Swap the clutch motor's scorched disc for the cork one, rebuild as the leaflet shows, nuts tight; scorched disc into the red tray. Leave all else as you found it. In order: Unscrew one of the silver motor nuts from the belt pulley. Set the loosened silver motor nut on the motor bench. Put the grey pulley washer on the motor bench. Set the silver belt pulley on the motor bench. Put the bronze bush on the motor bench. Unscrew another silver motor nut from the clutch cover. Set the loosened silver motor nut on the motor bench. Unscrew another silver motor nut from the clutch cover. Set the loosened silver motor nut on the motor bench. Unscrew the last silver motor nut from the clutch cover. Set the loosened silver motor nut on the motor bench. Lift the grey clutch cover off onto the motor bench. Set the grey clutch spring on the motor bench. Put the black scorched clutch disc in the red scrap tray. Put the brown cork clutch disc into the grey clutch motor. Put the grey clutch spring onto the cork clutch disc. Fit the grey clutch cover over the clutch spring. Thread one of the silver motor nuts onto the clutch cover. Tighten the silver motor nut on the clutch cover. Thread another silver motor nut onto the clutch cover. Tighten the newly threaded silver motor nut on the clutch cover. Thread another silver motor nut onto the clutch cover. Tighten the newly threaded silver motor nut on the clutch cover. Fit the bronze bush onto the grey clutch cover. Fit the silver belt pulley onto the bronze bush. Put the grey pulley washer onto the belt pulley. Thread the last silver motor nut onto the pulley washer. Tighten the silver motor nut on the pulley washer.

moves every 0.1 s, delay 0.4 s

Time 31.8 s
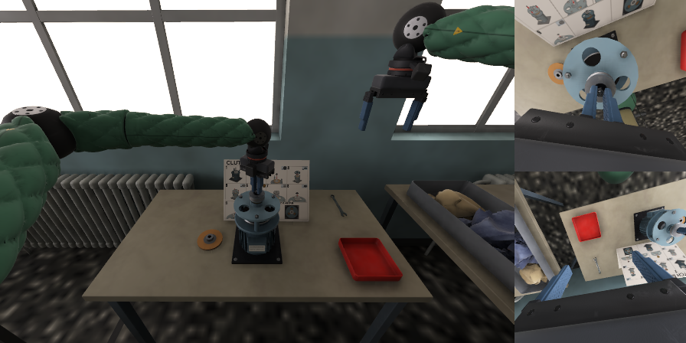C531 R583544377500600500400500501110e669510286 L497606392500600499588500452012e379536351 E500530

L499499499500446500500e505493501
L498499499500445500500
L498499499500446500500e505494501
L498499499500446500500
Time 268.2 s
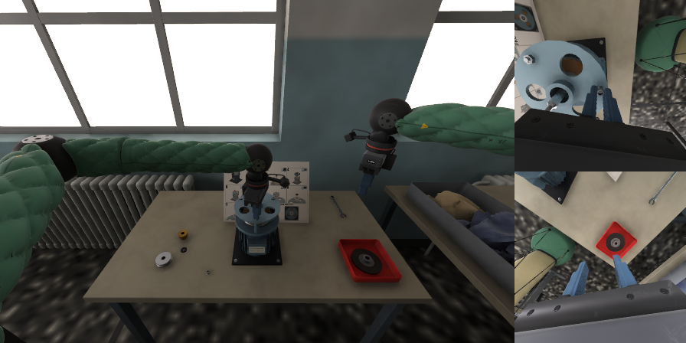C531 R579588370500600500565500576047e676533288 L497619374500600500469500405012e374552351 E500530

hold
L500499500501523500500
L500499500501546500500
L500499500500553499500e501505501
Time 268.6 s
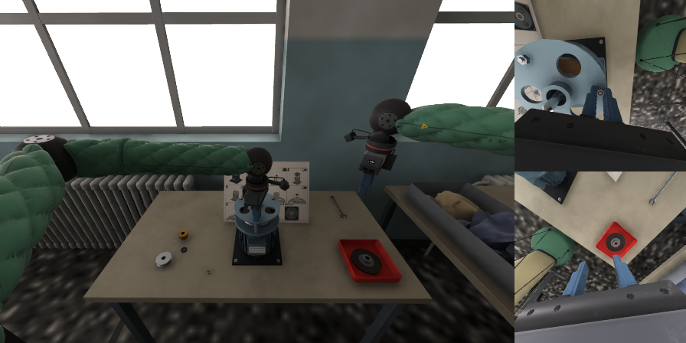C531 R579588370500600500565500576047e676533289 L497621374500600500469499405012e374552351 E500530

L500499500500555499500
L500499500500555500500e504502502
L500499500500554500500
L500499500500554499500e501504501
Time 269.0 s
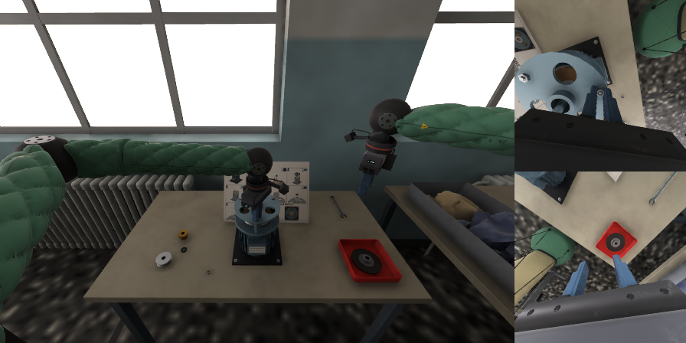C531 R579588370500600500565500576047e676533289 L497621374499600500439500421012e374553351 E500530

L500499500501555499500
L500499500501555500500e504501502
L500499500500555500500
L500499500500555500500
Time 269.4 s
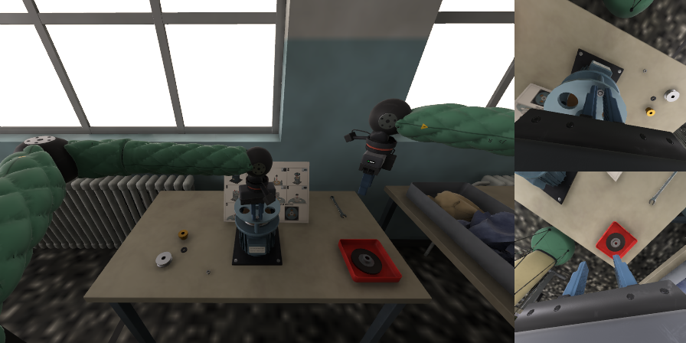C531 R579588370500600500565500576047e676533289 L497621374499600500400499492012e374553351 E500530

L500499500501555499500e502502501
L500499500501556499500
L500499499500555500500
L500499499500555500500e503504502
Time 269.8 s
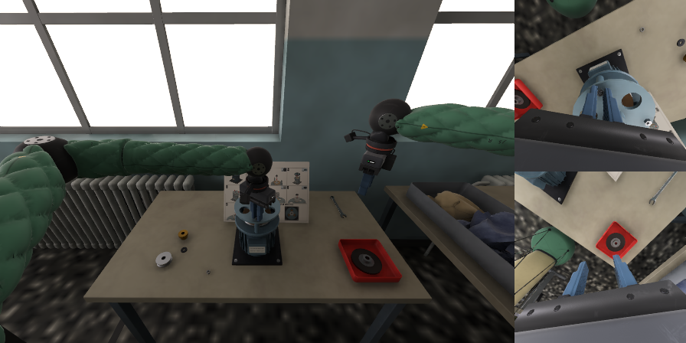C531 R579588370500600500565500576047e676533289 L497621374500600499427500568012e374553351 E500530

L500499499500555499500
L500499499500555499500e502501501
L500499499501555500500
L500499499501555500500
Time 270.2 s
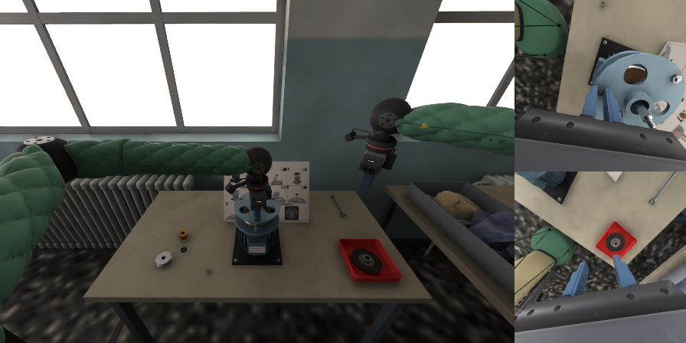C531 R579588370500600500565500576047e676533289 L497621374500600500501500600012e374553351 E500530

L500499499500555500500e503503502
L500499499500556499500
L500499499500554499500
L500498499500555500500e503504502
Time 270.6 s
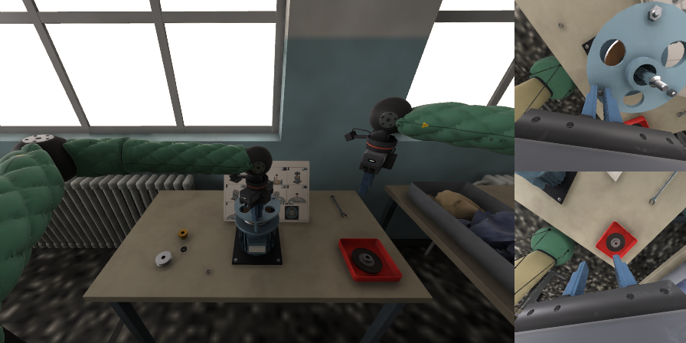C531 R579587370500600500565500576047e676533288 L497620374500600500574500567012e374552351 E500530

L500498499500554500500
L500498499500554500500e504501502
L500498499500537499500
L500498499500513499500
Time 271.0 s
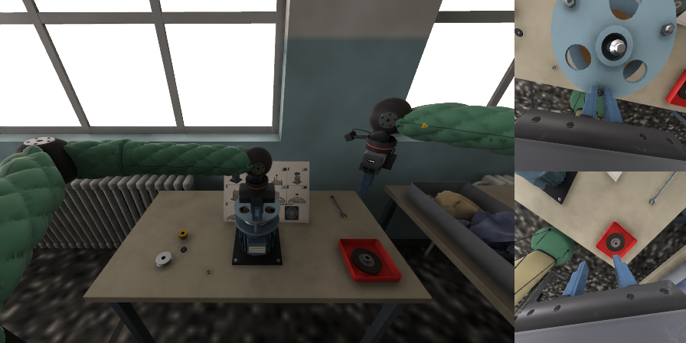C531 R579588370500600500565500576047e676533288 L497621374500600500599500490012e374554351 E500530

hold
hold
L500498499500500500510
L500498499500500500508
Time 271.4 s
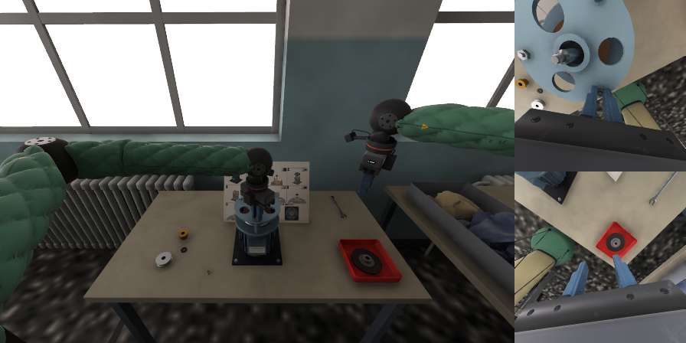C531 R579588370500600500565500576047e676533288 L497621374500600500568500427012e374554351 E500530

hold
hold
L499499499500492499500
L499499499500471499500
L498498499500453500500e504502502
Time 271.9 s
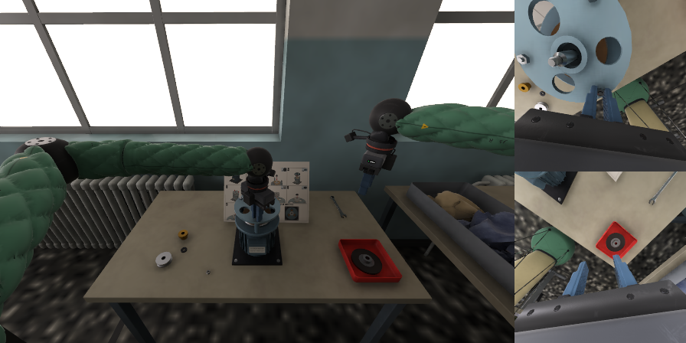C531 R579588370500600500565500576047e676533288 L497621374499600500567500426020e374554351 E500530

L499498499500446500500
L499499499501445500500e505499502
L499500499500447500500
L500497499500446500500
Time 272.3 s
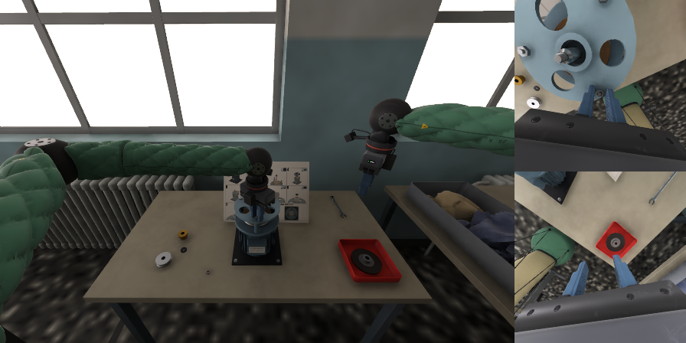C531 R579588370500600500565500576047e676533288 L497621374500600499580500440020e374554351 E500530

L499497499500445500500e504501502
L498499498500446500500
L499499499500446500500
L499499499500445500500e504501502
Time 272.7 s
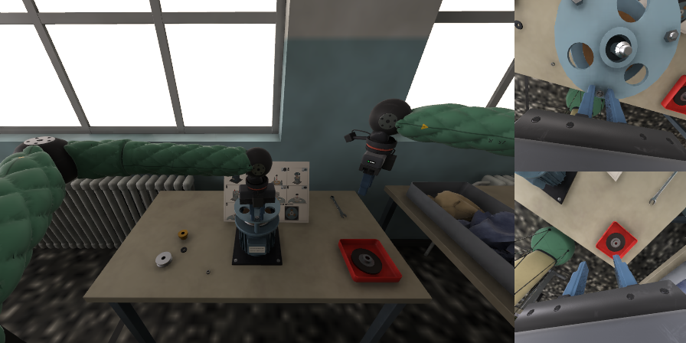C531 R579588370500600500565500576047e676534288 L497621374500600500600500508020e374553351 E500530

L499499499500445500500
L500498499500446500500
L499498499500446500500e504502502
L499499499500447500500
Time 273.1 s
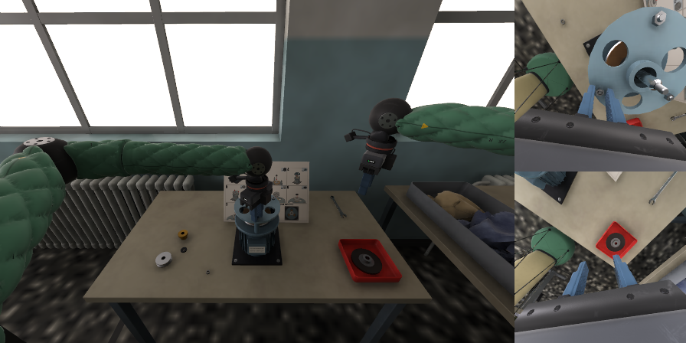C531 R579588370500600500565500576047e676533288 L497621374500600500553500585020e374554351 E500530

L499499499501447499500
L499499498501445499500e501504501
L499498499500446500500
L499498499500446500500e504499502
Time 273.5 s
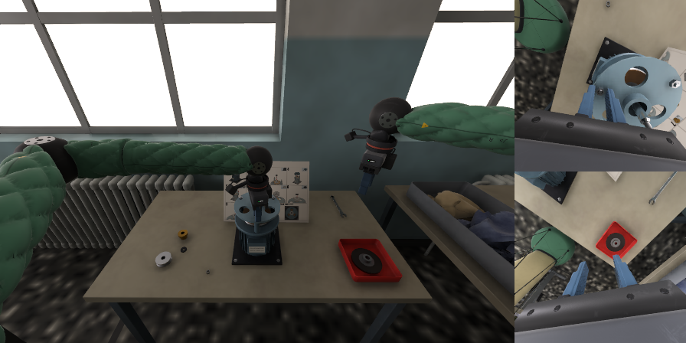C531 R579588370500600500565500576047e676533288 L497621374500600500471500596020e374552351 E500530

L499499499500446500500
L499498499500446499500
L499498499500446499500e501503501
L499499498500445500500
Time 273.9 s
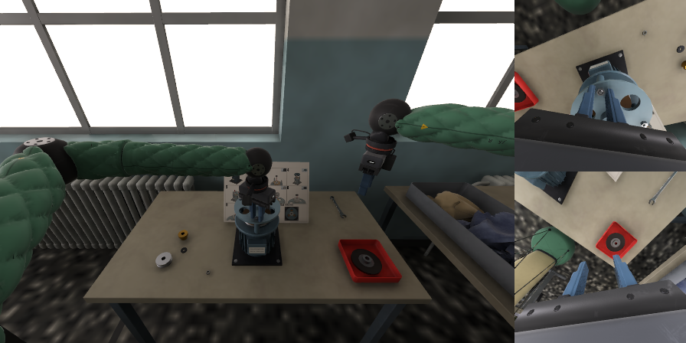C531 R579588370500600500565500576047e676534288 L497622374500600500410500545020e374554351 E500530

L499499499500445500500e503500502
L499499499500446499500
L499498499500452500480
L499499498500471500500
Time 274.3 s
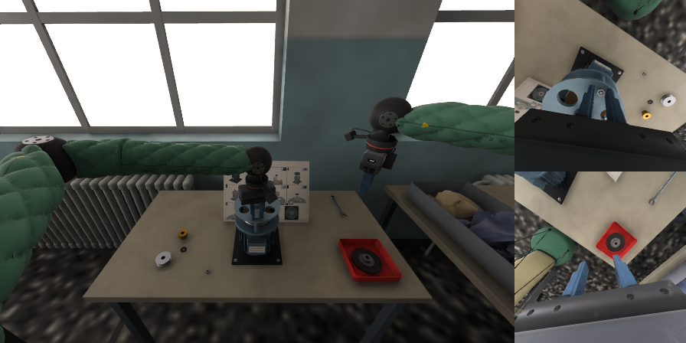C531 R579587370500600500565500576047e676533288 L497620374500600500407500464020e374552351 E500530

hold
hold
L499499500500505500500
L499499500500525500500e504500502
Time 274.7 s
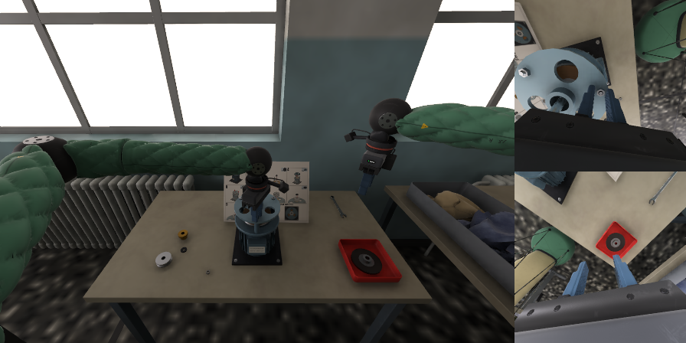C531 R579588370500600500565500576047e676533288 L497621374500600500460500408020e374553351 E500530

L499499500500545500500
L499499500500554500500
L499499500501555499500e502504501
L500499500501554499500
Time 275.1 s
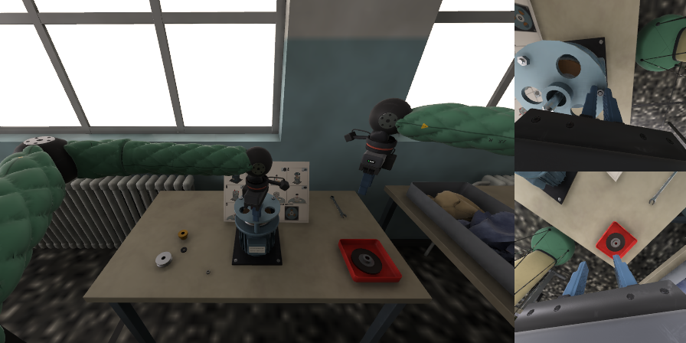C531 R579588370500600500565500576047e676533288 L497621374500600500466500406012e374553351 E500530

L500499500500555500500e503503502
L500499500500556500500
L500499500501556500500e504503502
L500499500501555500500
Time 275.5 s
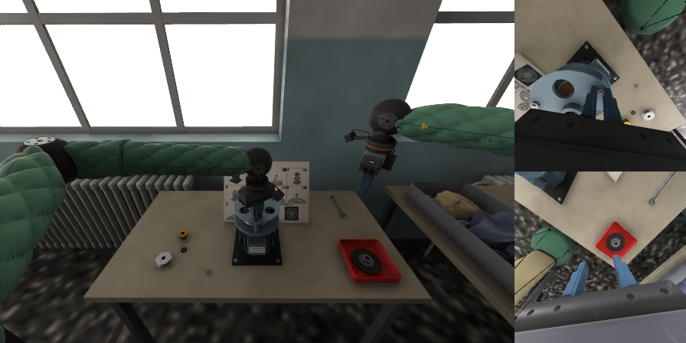C531 R579588370500600500565500576047e676533289 L497621374500600500411500454012e374553351 E500530

L500499500501556500500e504502502
L500498500500554499500
L500498500500555499500e502501501
L500498500501556500500
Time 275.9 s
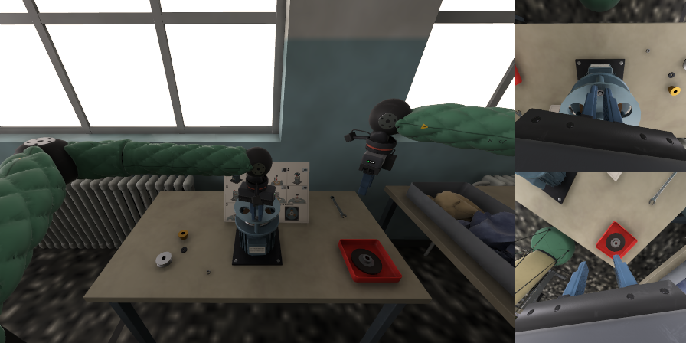C531 R579588370500600500565500576047e676533289 L497621374500600499403500524012e374553351 E500530

L500498500501555500500
L500498500501555499500e502504501
L500498499500554499500
L500498499500556500500e504501502
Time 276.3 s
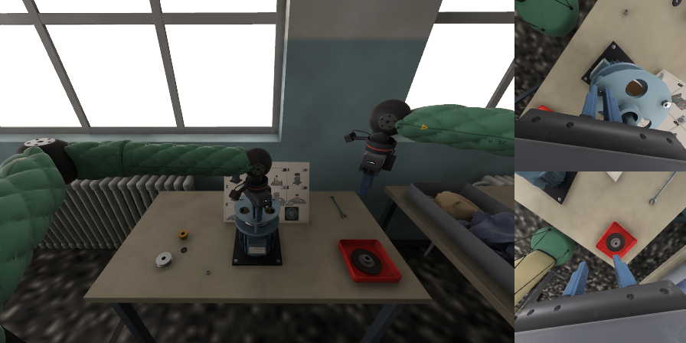C531 R579589370500600500565500576047e676534288 L497622374500600499452501588012e374553351 E500530

L500498499501555500500
L500498499500555499500
L500498499500556499500e502503501
L500498499500556499500
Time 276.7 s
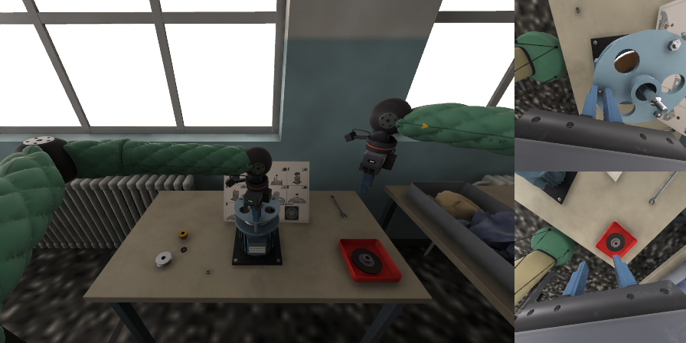C531 R579588370500600500565500576047e676533288 L497621374500600499543501590012e374553351 E500530

L500498499501554500500
L500498499501554500500e503502502
L500498499500554500500
L500498499500551499500e502503501
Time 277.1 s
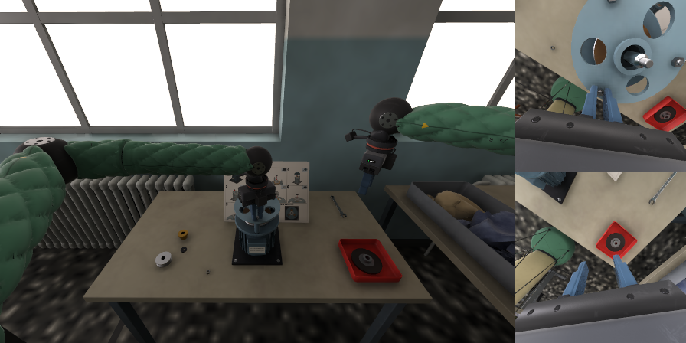C531 R579588370500600500565500576047e676534288 L497621374500600499592501538012e374553351 E500530

L500498499500534499500
L499498499500513500500
hold
hold
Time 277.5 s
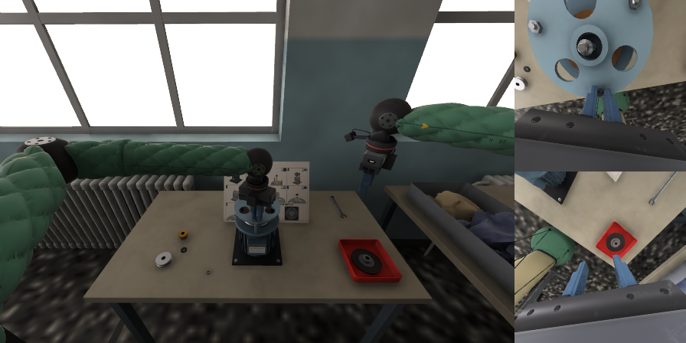C531 R579588370500600500565500576047e676533288 L497621374499600500591501458012e374553351 E500530

L500498499500499499510
L500498499500500499508
L499498499500500500500
hold
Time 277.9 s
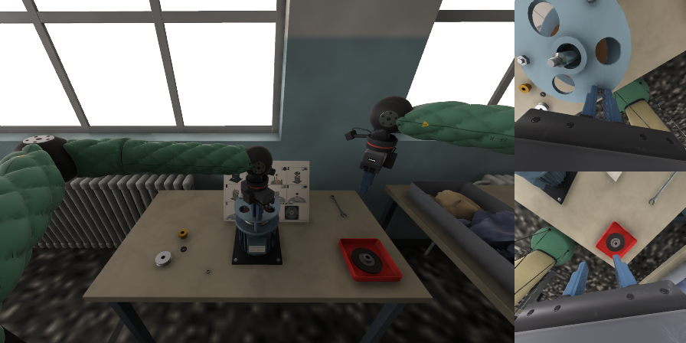C531 R579587370500600500565500576047e676533288 L497620374499600500566500425012e374552351 E500530

L499499499500497500500
L499499499500479500500
L499499499500458500500e504502502
L499499499500448500500
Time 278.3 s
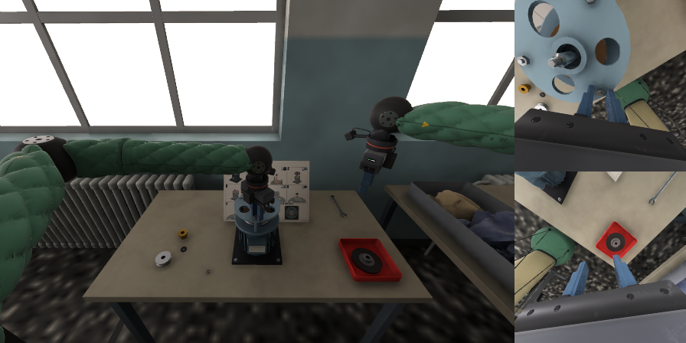C531 R579587370500600500565500576047e676533288 L497620374500600500566500425022e374552351 E500530

L499498499500446500500
L499499499500445500500e504501502
L499499499501446500500
L499498498501446500500
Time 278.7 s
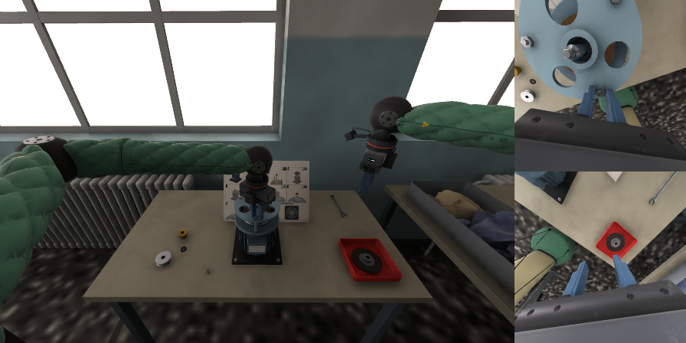C531 R579587370500600500565500576047e676533288 L497620374500600500587500451020e374552351 E500530

L499499498500446500500e504502502
L499499499500445499500
L499498499500446499500
L499499499500445500500e503502502
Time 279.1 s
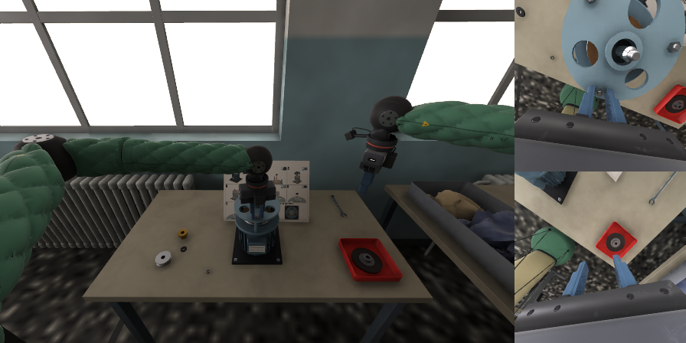C531 R579587370500600500565500576047e676533288 L497620374500600500595500531020e374552351 E500530

L499499499500446500500
L499498499500447500500e504501502
L499499499500445500500
L499498499500446500500e504500502
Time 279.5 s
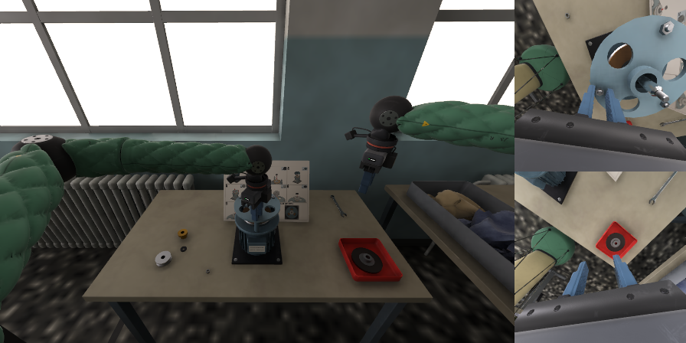C531 R579587370500600500565500576047e676533288 L497620374500600500542500591020e374552351 E500530

L499499499500446499500
L499498499500446499500
L499499498500447500500e503503502
L499499499500446500500
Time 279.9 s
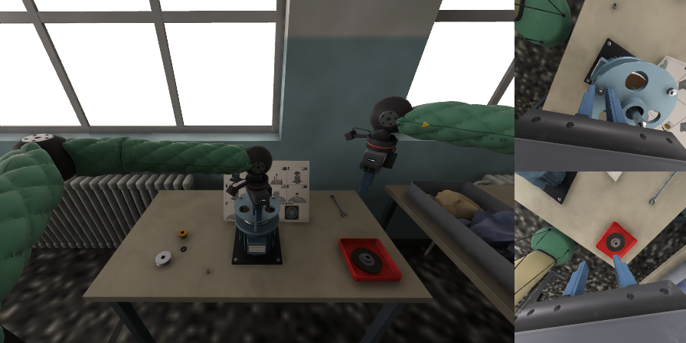C531 R579587370500600500565500576047e676533288 L497620374500600500460500592020e374552351 E500530

L500499499500445500500e503500502
L499499499500446500500
L499498499500446500500e504501502
L499498499500447499500
